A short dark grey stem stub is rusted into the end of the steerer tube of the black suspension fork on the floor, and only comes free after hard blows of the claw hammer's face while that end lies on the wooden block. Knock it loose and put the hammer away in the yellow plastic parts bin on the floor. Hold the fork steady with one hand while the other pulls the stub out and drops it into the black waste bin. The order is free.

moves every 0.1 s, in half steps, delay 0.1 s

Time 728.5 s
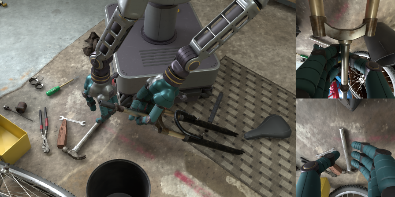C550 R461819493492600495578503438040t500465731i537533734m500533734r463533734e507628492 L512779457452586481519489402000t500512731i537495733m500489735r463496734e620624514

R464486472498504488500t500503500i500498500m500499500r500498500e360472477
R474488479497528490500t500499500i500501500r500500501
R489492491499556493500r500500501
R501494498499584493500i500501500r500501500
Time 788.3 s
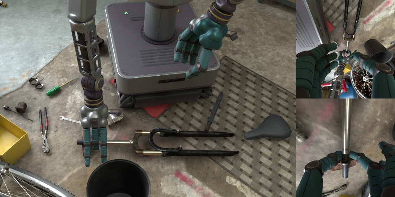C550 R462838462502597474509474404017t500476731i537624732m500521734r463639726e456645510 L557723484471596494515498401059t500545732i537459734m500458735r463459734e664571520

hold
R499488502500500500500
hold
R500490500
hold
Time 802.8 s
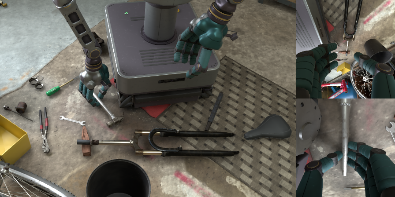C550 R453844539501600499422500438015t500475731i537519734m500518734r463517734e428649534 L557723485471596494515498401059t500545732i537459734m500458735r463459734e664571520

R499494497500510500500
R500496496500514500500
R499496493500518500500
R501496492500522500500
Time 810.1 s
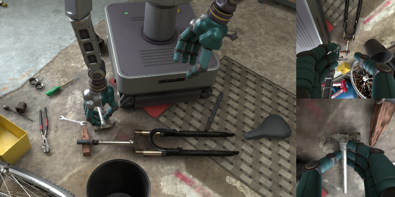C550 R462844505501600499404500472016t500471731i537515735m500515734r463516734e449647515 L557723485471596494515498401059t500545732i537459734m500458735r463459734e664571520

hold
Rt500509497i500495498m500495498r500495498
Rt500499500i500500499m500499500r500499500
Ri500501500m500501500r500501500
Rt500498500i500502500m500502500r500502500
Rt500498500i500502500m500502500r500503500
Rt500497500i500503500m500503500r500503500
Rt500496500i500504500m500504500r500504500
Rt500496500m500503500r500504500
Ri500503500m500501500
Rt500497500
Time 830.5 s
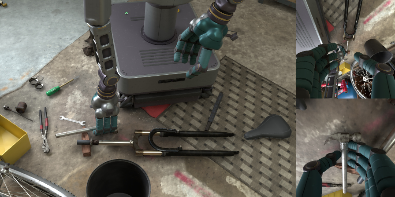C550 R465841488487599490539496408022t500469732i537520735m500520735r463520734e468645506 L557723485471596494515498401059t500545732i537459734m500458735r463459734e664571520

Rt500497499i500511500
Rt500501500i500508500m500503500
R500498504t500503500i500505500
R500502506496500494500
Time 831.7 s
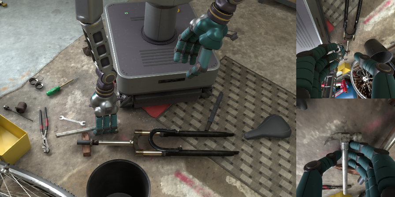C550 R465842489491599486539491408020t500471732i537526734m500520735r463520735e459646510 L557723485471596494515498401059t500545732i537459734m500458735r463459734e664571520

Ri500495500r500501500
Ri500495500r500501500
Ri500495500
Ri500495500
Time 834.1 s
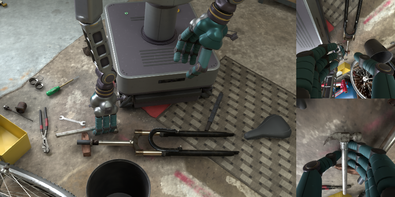C550 R465842488491599486539491408022t500469732i537520734m500520734r463520734e459646510 L557723485471596494515498401059t500545732i537459734m500458735r463459734e664571520

Rt500497499
Rt500499500i500504500m500505500r500504500
Rt500501500i500505500m500506500r500506500
R501494503t500502500i500505500
Rt500502500
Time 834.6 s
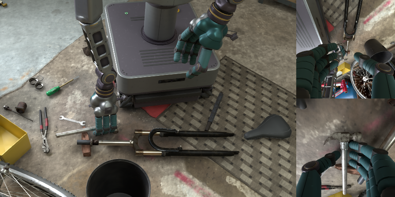C550 R465842488491599486539491408030t500468732i537525734m500526734r463525734e459646510 L557723485471596494515498401059t500545732i537459734m500458735r463459734e664571520

R500492504499500502500
hold
R501496503
hold
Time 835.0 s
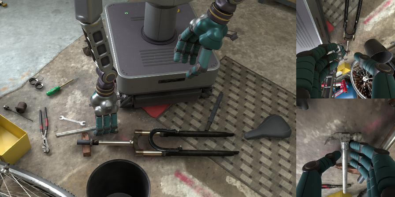C550 R465841489490598486539491408030t500469731i537527734m500528734r463527734e458646510 L557723485471596494515498401059t500545732i537459734m500458735r463459734e664571520

Rt500503500i500497500m500497500r500497500
Rt500504500i500496500m500496500r500495500
Ri500496500m500496500
Rt500504500i500496500m500496500r500495500
Rt500499500i500496500m500496500r500495500
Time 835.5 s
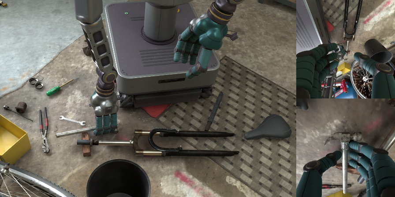C550 R465842489490599486539491408024t500472732i537524734m500524734r463524734e459646510 L557723485471596494515498401059t500545732i537459734m500458735r463459734e664571520

Ri500496500m500496500r500495500
Ri500495500m500496500r500495500
Ri500495500m500496500r500501500
Ri500499500m500495500
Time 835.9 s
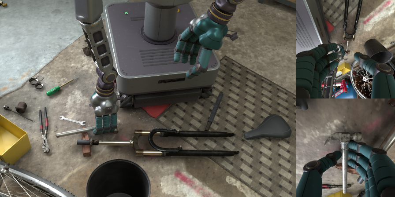C550 R465842489490598486539491408021t500471732i537520734m500520734r463519735e459646510 L557723485471596494515498401059t500545732i537459734m500458735r463459734e664571520

Ri500501500m500499500r500502500
Rt500506498i500497499m500498499r500495499
Rt500513496i500493498m500495498r500491498
Rt500519493i500489496m500491496r500488496
Rm500491496
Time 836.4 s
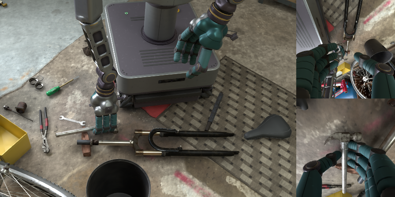C550 R465842489490598486539491408019t500471731i537519735m500518735r463518734e459646510 L557723485471596494515498401059t500545732i537459734m500458735r463459734e664571520

Rt500518493i500489496m500490496
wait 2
Rt500512496i500493498m500494498r500494498
Rt500503499i500498499m500499499r500499499
Rt500499500i500501500m500501500r500501500
Rt500499500i500502500m500501500r500502500
Rt500498500i500502500m500502500r500502500
Rt500498500i500502500m500503500r500503500
Rt500497500i500503500m500503500
hold
Ri500504500m500504500r500504500
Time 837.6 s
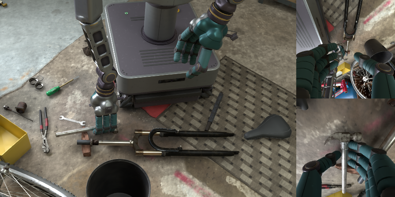C550 R465842489490599486539491408025t500468732i537522735m500522734r463521734e459646510 L557723485471596494515498401059t500545732i537459734m500458735r463459734e664571520

Rt500501500i500505500m500505500r500506500
Rt500502500
R500498500t500503500
Rt500503500i500495500m500496500r500496500
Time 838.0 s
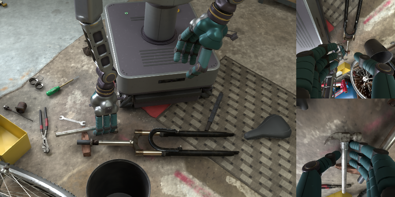C550 R465842489490598486539491408029t500469732i537527735m500526734r463526734e459646510 L557723485471596494515498401059t500545732i537459734m500458735r463459734e664571520

R499498502t500504500
Rt500499500
R500498500t500499500i500494500m500495500r500495500
Ri500495500m500496500r500496500
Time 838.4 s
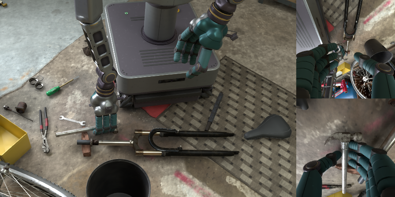C550 R465842489490599486539491408024t500470732i537522735m500522734r463522734e459646510 L557723485471596494515498401059t500545732i537459734m500458735r463459734e664571520

Ri500495500m500495500r500495500
Ri500500499m500495500r500495500
Rm500495500r500495500
Rm500501500r500495500
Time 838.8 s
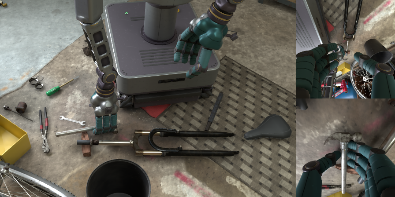C550 R465842489490599486539491408020t500469732i537519735m500518735r463517735e459646510 L557723485471596494515498401059t500545732i537459734m500458735r463459734e664571520

Rt500505498i500497499m500498499r500499499
Rt500512496i500493499m500495498r500496498
Rt500519493i500490497m500490496r500493496
Rt500519493i500490496m500490496r500492496
Ri500490496
Rr500492497
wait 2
R500492500
R500488500
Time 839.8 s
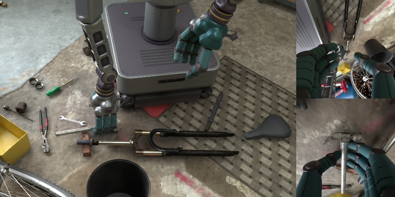C550 R465842489490599486539491408017t500471731i537517734m500516734r463515734e459646510 L557723485471596494515498401059t500545732i537459734m500458735r463459734e664571520

R500484500
R500480500
R500476500
R500472500
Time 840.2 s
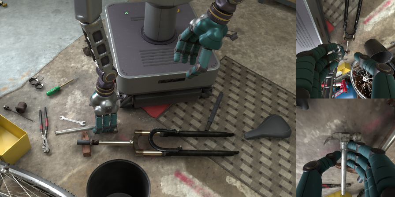C550 R465841489490598486539491408017t500471731i537517734m500516734r463515734e458645509 L557723485471596494515498401059t500545732i537459734m500458735r463459734e664571520

R500464500
R500464500e478476485
R499474502
hold
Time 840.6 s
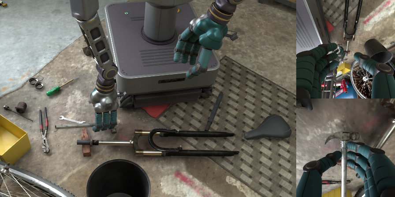C550 R465835489489598485539491408016t500472731i537515733m500516734r463515734e454640506 L557723485471596494515498401059t500545732i537459734m500458735r463459734e664571520

hold
hold
hold
R500500500i500494498m500489496r500492497
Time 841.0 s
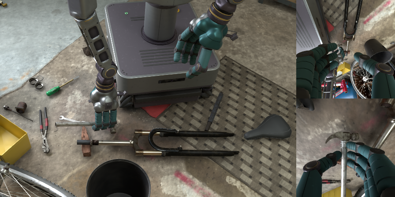C550 R465834489490598486539491408016t500472731i537514733m500516734r463515734e452639506 L557723485471596494515498401059t500545732i537459734m500458735r463459734e664571520

R500506500
R502510501
R502512501
R502514501
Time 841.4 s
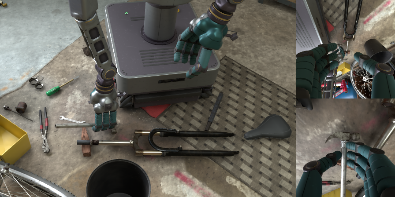C550 R465837489490599486539491408014t500473731i537513732m500515734r463515734e454641507 L557723485471596494515498401059t500545732i537459734m500458735r463459734e664571520

R500512500t500516494i500497499r500491497
R501512503t500507498i500496499m500497499
R501516503t500507498m500497499
R501518503
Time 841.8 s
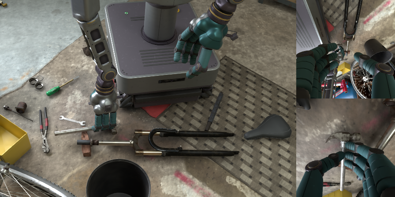C550 R464838488490599486539491408000t500483727i537511731m500508731r463506731e456643508 L557723485471596494515498401059t500545732i537459734m500458735r463459734e664571520

R500520504
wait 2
R501524503
R501526503t500502501i500501501m500502501r500504501
Rt500493503i500510502m500512502r500512502
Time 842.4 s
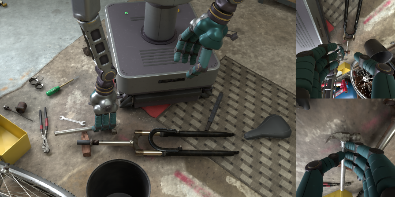C550 R464838488490599486538491408000t500483727i537511731m500509732r463507731e456643508 L557723485471596494515498401059t500545732i537459734m500458735r463459734e664571520

Rt500487505i500512502m500511502r500511502
Rt500484506i500514503m500513502r500513502
R504520502t500482507i500519505m500512502r500513502
Rt500488504i500517504m500509501
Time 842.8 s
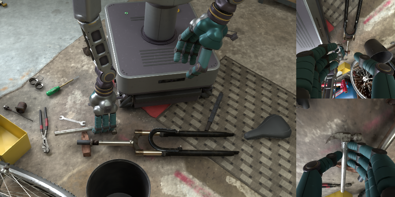C550 R464841489491599487538491408022t500472731i537521733m500522734r463520733e457644509 L557723485471596494515498401059t500545732i537459734m500458735r463459734e664571520

R503498503t500492502i500516503m500508501r500509501
R500488500t500498500i500512501m500505500r500506500
R500488500t500501499
Ri500500499
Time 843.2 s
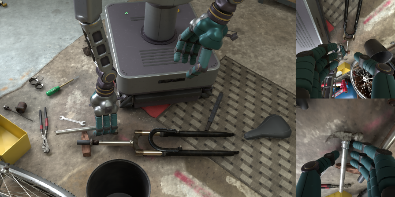C550 R465841489490598486539491408039t500464733i537538736m500531735r463531735e458646510 L557723485471596494515498401059t500545732i537459734m500458735r463459734e664571520

Ri500494499
Ri500493499
hold
Ri500497500
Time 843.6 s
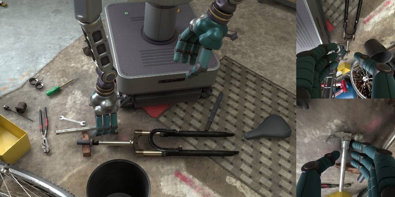C550 R465841489490599486539491408038t500465732i537534735m500532735r463532735e458645509 L557723485471596494515498401059t500545732i537459734m500458735r463459734e664571520

hold
Ri500499500
hold
R500502500499504497500t500502500i500499500m500499500
R498510499497512492500t500505498i500497499m500497499r500498499
R497516501497514492500t500501500i500499500m500499500r500499500e477526536
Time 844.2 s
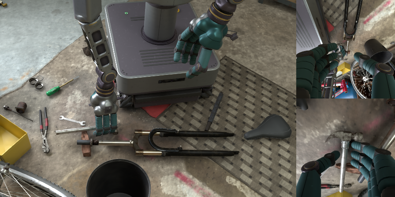C550 R464841489491599486537490408037t500466732i537532735m500531735r463532734e458645510 L557723485471596494515498401059t500545732i537459734m500458735r463459734e664571520

R497514501t500504499i500497500m500497500r500498500e480526537
R499510497t500505499i500497499m500497499r500497499e488520530
Rt500506499i500496499m500496499r500496499
hold
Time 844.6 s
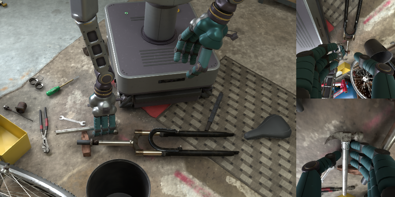C550 R464843489492599487532490406030t500470730i537529734m500528734r463529734e454648514 L557723485471596494515498401059t500545732i537459734m500458735r463459734e664571520

Rt500503500
hold
Rt500498502i500499501m500499501r500500501
R500508489493502497500t500500502i500497501m500497501r500498501
R497508486
R496510488493502497500i500495500m500495500r500496500
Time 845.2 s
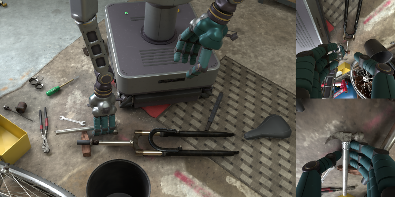C550 R464843489493599487532490406027t500471730i537526734m500526734r463527734e453648514 L557723485471596494515498401059t500545732i537459734m500458735r463459734e664571520

Rt500502501i500495500m500495500r500496500
Ri500495500m500495500r500496500
Ri500495500m500495500r500496500
Rt500503501i500500499m500501500r500496500
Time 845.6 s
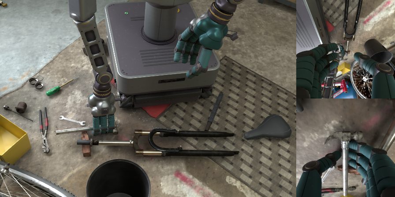C550 R464843489494599487530490405023t500470731i537521735m500521735r463523734e453648515 L557723485471596494515498401059t500545732i537459734m500458735r463459734e664571520

Rt500499501i500501500m500502500r500496500
Rt500502501i500506500m500507500r500505501
R500508489493500501500t500500501i500507500m500507500r500507500
R501506492497500503500t500498501i500499500m500498500r500499500
